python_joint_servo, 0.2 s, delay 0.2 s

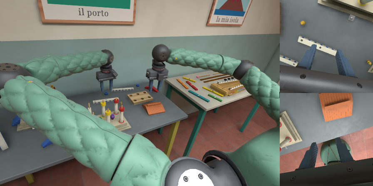R joints 96 18 -82 105 -83 97 -102, 657 124 211, 0 0 -100, 18 -98 0, 42. L joints 112 55 -115 98 102 -82 59, 805 387 131, -1 0 -100, -34 94 0, 46. Torso joints 470. Camera -58 411 651, 82 -23 -53, -21 -97 9
right.servo_j([1.675, 0.311, -1.437, 1.833, -1.443, 1.700, -1.781])
right.gripper.move(0.042)
left.servo_j([1.960, 0.963, -2.006, 1.702, 1.774, -1.433, 1.025])
left.gripper.move(0.046)
torso.move(0.470)

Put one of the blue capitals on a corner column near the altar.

right.servo_j([1.675, 0.310, -1.437, 1.834, -1.443, 1.700, -1.780])
left.servo_j([1.852, 0.825, -2.007, 1.452, 1.784, -1.365, 0.913])
